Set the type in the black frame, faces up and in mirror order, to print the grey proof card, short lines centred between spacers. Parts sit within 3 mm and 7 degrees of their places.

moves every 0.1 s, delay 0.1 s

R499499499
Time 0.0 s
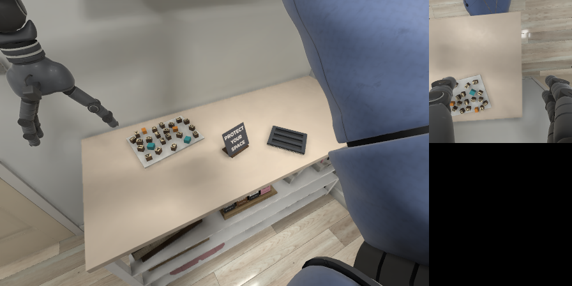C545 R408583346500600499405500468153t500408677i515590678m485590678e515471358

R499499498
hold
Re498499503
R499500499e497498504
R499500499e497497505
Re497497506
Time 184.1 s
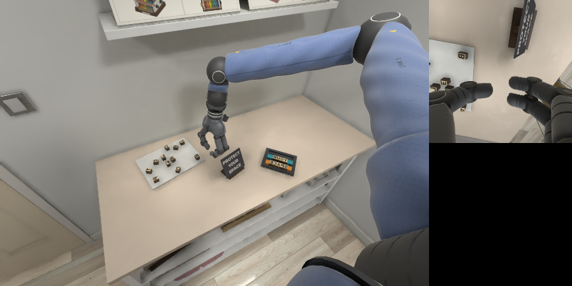C545 R492661396490599487573498432023t500476659i515522660m485522660e602541380

R445522487499471501500
R445524487500471500500
R445525487500471500500
R445527486500471500500
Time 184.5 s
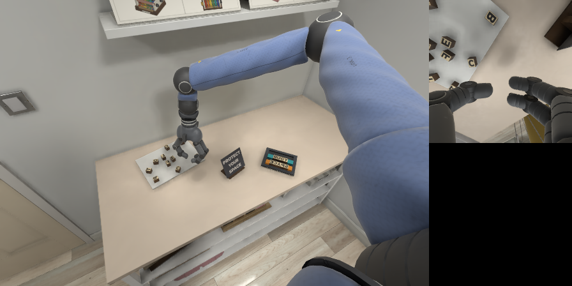C545 R469669391497598482595498469023t500476659i515522660m485522660e574541388

R446525486500472500500e428509504
R445520487500472500500
R446518487500472500500
R452517488501475500500
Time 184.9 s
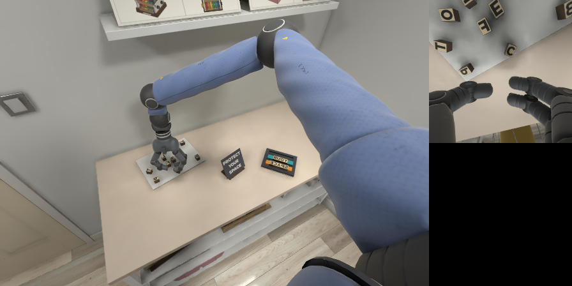C545 R446680386505598481599497511023t500476659i515522660m485522660e542546390

R459515490501479501500
R471514493501484501500
R480513494500489501500
R489511496500494500500
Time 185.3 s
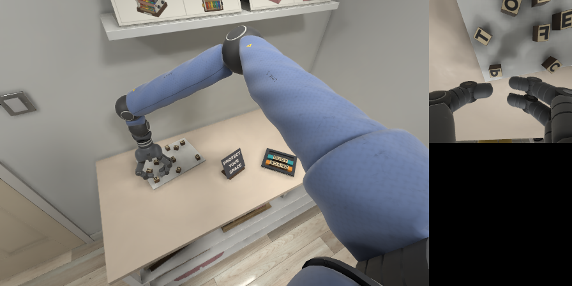C545 R431687383510598483592497539023t500476659i515522660m485522660e519548387

R495508498
R498503499
R499500499
hold
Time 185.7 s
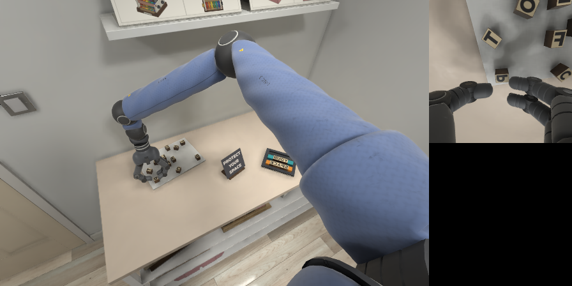C545 R429691382511598483591497542023t500476659i515522660m485522660e514551385

hold
hold
hold
R500499499
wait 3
R500502500
R501505501
R500507501
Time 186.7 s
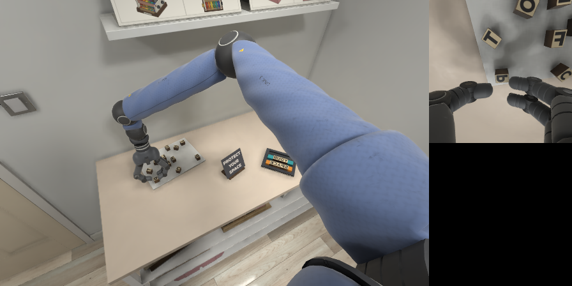C545 R429691382510598484591497542023t500476659i515522660m485522660e514551386

R500507500
R500505499
R500503499
R499501499
